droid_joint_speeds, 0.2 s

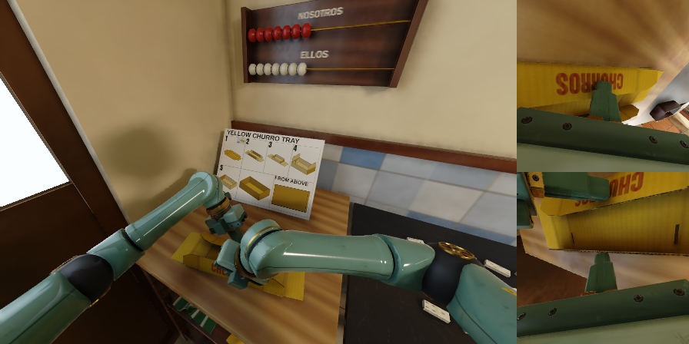R joints 86 12 -85 110 78 -86 -50, 465 102 810, 27 44 -86, -6 -88 -47, 0. L joints 70 24 -48 81 122 -117 -104, 557 91 792, -20 -48 -85, -9 -86 50, 0. Torso joints 189. Base. Camera 225 9 1245, 86 8 -51, 10 -100 0

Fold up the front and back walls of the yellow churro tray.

[-0.12, 0.04, 0.01, -0.26, -0.14, 0.24, -0.38, 1.00, 0.00, 0.00, 0.00, 0.00, 0.00, 0.00, 0.00, 1.00, 0.000, 0.000, 0.000, 0.00]
